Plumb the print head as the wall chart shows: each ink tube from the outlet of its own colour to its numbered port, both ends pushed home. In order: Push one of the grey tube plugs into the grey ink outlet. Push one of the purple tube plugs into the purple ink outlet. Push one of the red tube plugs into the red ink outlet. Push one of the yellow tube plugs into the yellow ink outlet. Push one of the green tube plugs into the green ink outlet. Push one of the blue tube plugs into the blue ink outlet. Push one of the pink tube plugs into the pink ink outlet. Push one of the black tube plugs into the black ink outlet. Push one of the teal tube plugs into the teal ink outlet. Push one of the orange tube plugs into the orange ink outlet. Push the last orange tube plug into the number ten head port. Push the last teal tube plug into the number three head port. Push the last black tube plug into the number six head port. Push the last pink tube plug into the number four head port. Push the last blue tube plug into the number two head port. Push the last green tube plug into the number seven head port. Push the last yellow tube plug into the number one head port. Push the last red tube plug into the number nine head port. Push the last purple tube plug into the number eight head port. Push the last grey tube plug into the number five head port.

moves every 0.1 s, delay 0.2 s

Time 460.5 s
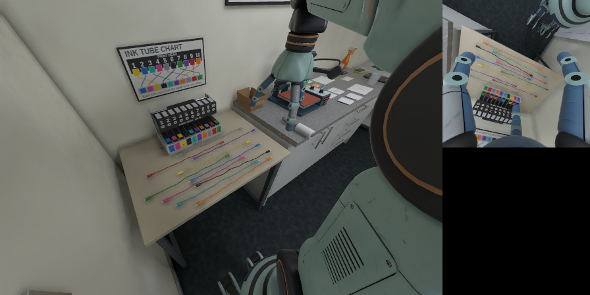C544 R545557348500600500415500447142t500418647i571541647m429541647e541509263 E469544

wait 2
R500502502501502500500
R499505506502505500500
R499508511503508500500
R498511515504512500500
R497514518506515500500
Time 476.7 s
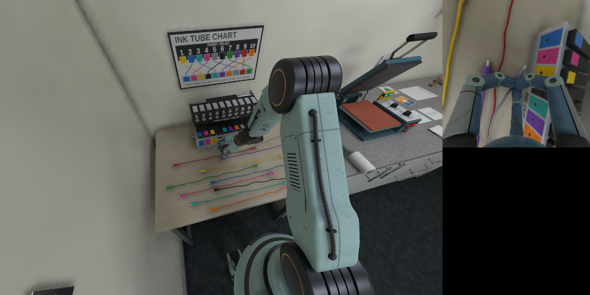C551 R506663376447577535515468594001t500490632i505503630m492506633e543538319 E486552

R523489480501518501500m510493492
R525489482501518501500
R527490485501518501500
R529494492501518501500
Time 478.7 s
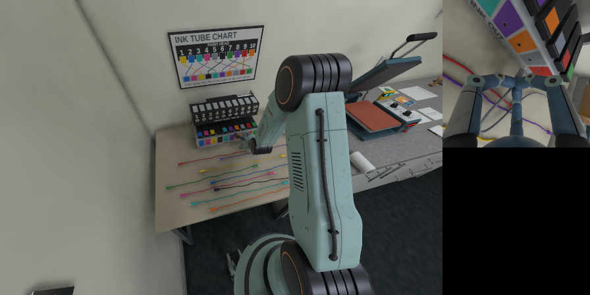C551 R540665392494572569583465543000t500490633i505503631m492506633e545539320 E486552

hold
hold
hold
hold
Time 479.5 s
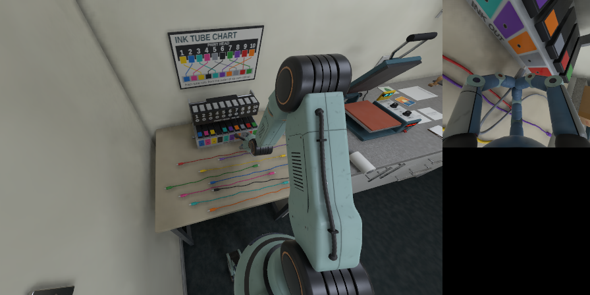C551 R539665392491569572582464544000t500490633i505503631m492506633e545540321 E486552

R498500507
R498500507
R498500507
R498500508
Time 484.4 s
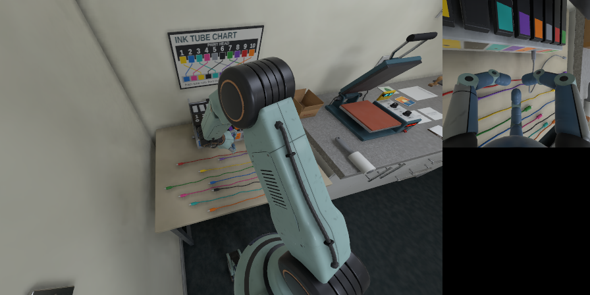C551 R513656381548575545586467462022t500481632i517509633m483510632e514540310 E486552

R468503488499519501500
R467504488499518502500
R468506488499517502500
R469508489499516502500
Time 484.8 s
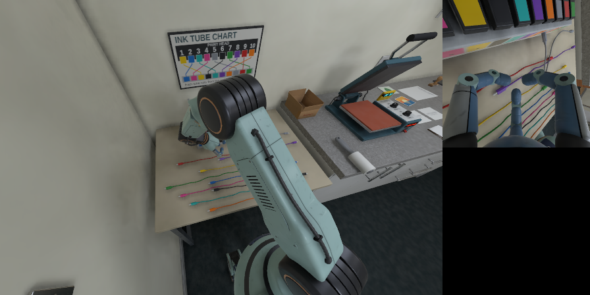C551 R501657376556577531575468442022t500481632i517509633m483510632e505547311 E486552

R474512491499514501500
R482516493499510501500
R489517496500506501500
R497514499500503501500
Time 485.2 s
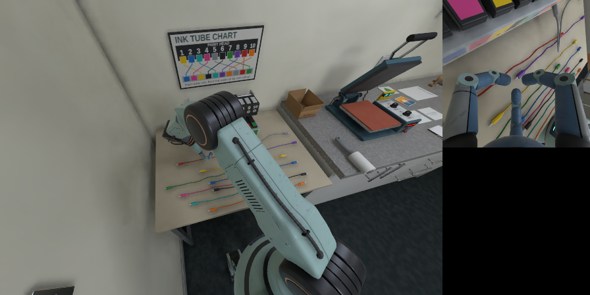C551 R489662371560578518562469428022t500481632i517509633m483510632e498558312 E486552

R500508500
R501503500
R500501500500500500500
hold
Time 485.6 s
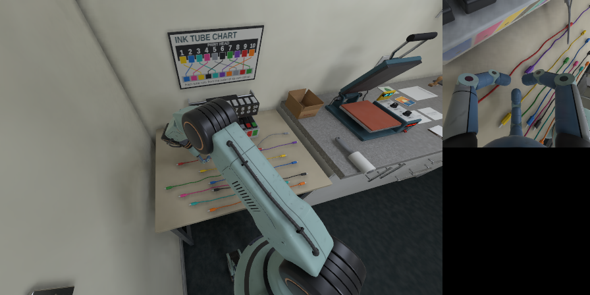C551 R488666371559579516561469427022t500481632i517509633m483510632e496561313 E486552

hold
hold
R504506501
R506511502
R506513502
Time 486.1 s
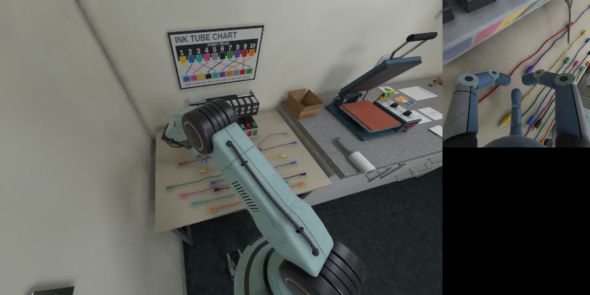C551 R489666371559579516561469427022t500481632i517509633m483510632e497561314 E486552

R504513501
R503513500
R501510500
R500507500
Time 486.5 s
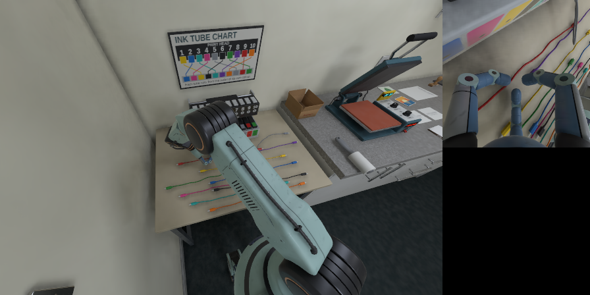C551 R491673371560579516560469427022t500481632i517509633m483510632e496565316 E486552

R500505500
R500505500t500504501i496498500m503497501
hold
Rt500504501i496498500
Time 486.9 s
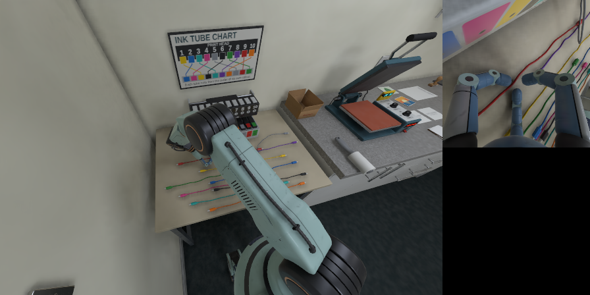C551 R491674372559579516560470426021t500482632i517509633m485511632e496565316 E486552

Rt500504501i496497500m503496500
Rt500504500i496497500m503496500
Rt500504500i496497500m503496500
Rt500504500i495498500m503496500
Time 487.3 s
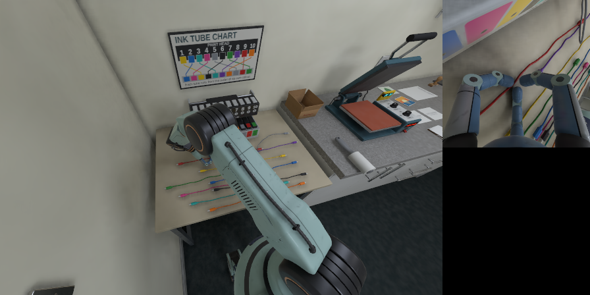C551 R491674372559579516561470426010t500488632i512507633m489508632e496565316 E486552

Rt500504501i495498500m503496501
Rt500504501i495498500m503496501
Rm503496500
Rt500504497i493496495m504495496
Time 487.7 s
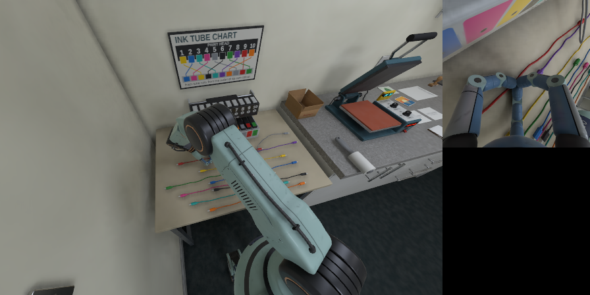C551 R491674372559579516561469427000t500493634i507504635m494506634e496566316 E486552

Rt500509493i487493489m510492490
Rt500512490i483490484m514490486
Rt500512491i484491486
Rt500511492m513490488
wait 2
R498497500
R495493500
R487492500
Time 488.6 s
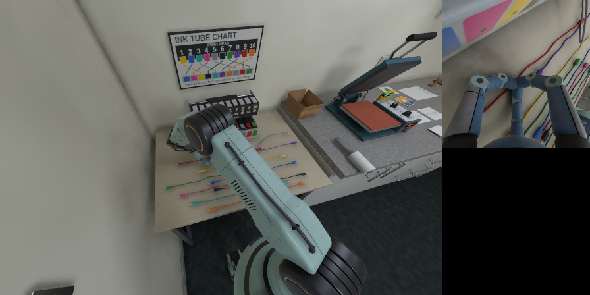C551 R491674371559579516561469427000t500495632i506503633m495505632e496566316 E486552

R478495500
R470498500
R466499500
R464500498
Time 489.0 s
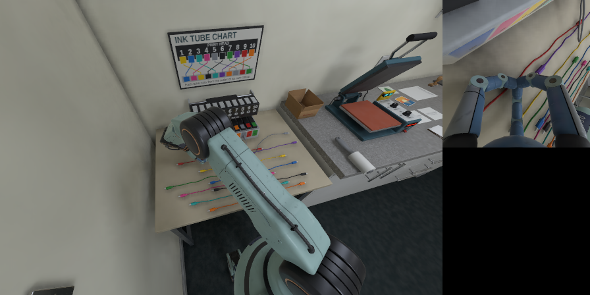C551 R480671372559579516560469427000t500495632i506503633m495505632e492569314 E486552

R466501497
R470502497t500507495i489494492m509493493
R476503498t500503498i494497496m503496497
R484505499t500501499i496499498m501497499
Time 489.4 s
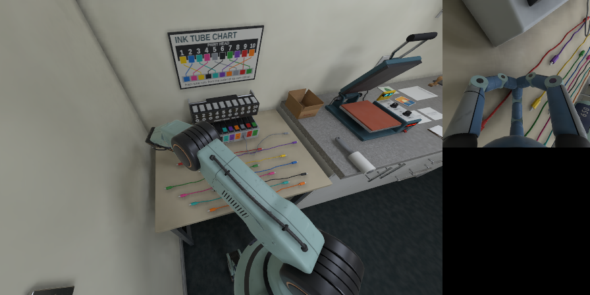C551 R466672371560579516560469427000t500494632i506503633m495505632e486579312 E486552

R491506500i496499497m501497498
R496504500
Rt500506496i491496493m507494494
Rt500510492i486492488m512491489
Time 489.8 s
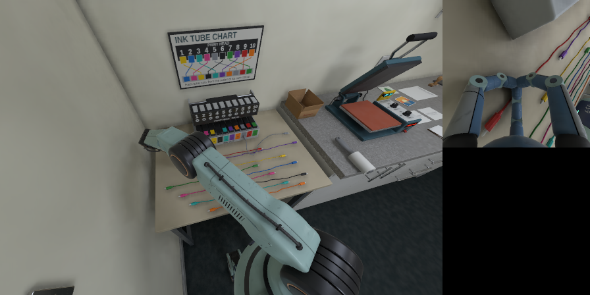C551 R462673370560579516560469427000t500493633i507504634m494505632e483585311 E486552

Rt500511491i484491486m514491488
R500499500t500511492i485492487
R500491500t500507495i489494491m509493492
R500483500t500499498i498499496m501498497
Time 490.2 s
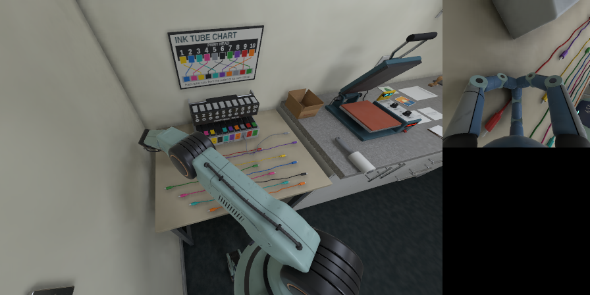C551 R462673370559579516561469427000t500494632i506503633m495504632e483585311 E486552

R501477500501496499500t500489501i509505499m491504500
R503475501501491498500t500494501i505503500m495502501
R505479501501487497500t500488502i510507501m489506502
R507486501501484497500t500495500i505503501m494503501
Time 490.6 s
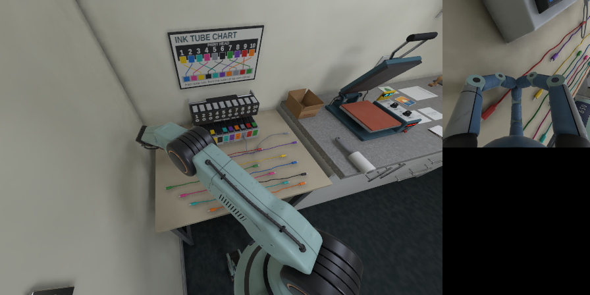C551 R463663371559578522567469432010t500487633i511506632m489506632e484576309 E486552

R508491501501482497500t500492499i507504500m493504500
R508493501502482497500t500496499
R509494501502481497500t500497500i503502500m497502500
R509496500502482497500
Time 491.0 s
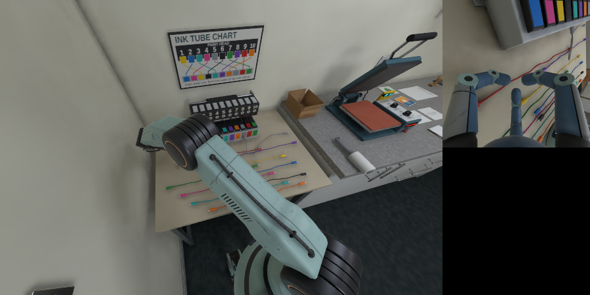C551 R466659372554574540581467452026t500478632i518510632m482510632e487563305 E486552

R510497500502482498500
R510497501502482498500
R511498501502482498500
R511499501502482498500
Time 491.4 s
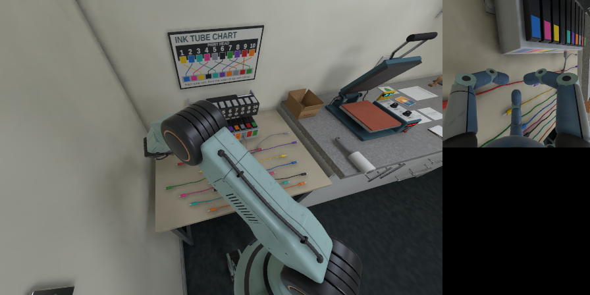C551 R470658372545571554589465472028t500478633i519511632m481511633e491553302 E486552

R510499501502482499500
R510500501502482499500
R511500500502481499500
R511500500502482500500
